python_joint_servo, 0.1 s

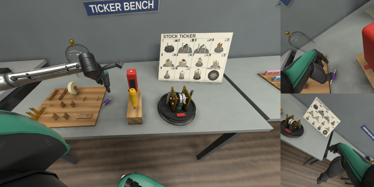R joints 27 67 21 120 83 -100 6, 417 -360 1098, 0 -1 -100, 94 35 0, 96, tips 15 -12 123, 21 106 124, 4 106 125, -13 107 122, -28 104 102. L joints 43 89 -41 129 48 -79 83, 445 377 914, 0 -1 -100, -79 -61 0, 22, tips 15 -21 124, 15 -72 125, 7 -44 74, -10 -40 66, -22 -39 59. Torso joints 230. Base. Head 24 38. Camera 139 35 1283, 62 32 -71, 40 -92 -6
right.servo_j([0.478, 1.161, 0.367, 2.095, 1.450, -1.743, 0.103])
right.gripper.move(0.096)
right.move_thumb(0.015, -0.012, 0.123)
right.move_index(0.021, 0.106, 0.124)
right.move_middle(0.004, 0.106, 0.125)
right.move_ring(-0.013, 0.107, 0.122)
right.move_little(-0.028, 0.104, 0.102)
left.servo_j([0.747, 1.549, -0.724, 2.249, 0.844, -1.372, 1.447])
left.gripper.move(0.022)
left.move_thumb(0.015, -0.021, 0.124)
left.move_index(0.015, -0.072, 0.125)
left.move_middle(0.007, -0.044, 0.074)
left.move_ring(-0.010, -0.040, 0.066)
left.move_little(-0.022, -0.039, 0.059)
torso.move(0.230)
base.move(0.000, 0.000, 0.000)
head.move(0.413, 0.668)

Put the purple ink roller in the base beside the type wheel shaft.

left.servo_j([0.764, 1.495, -0.708, 2.245, 0.829, -1.542, 1.567])
left.move_thumb(0.015, -0.022, 0.124)
left.move_index(0.015, -0.073, 0.125)
left.move_ring(-0.010, -0.040, 0.065)
left.move_little(-0.021, -0.040, 0.059)
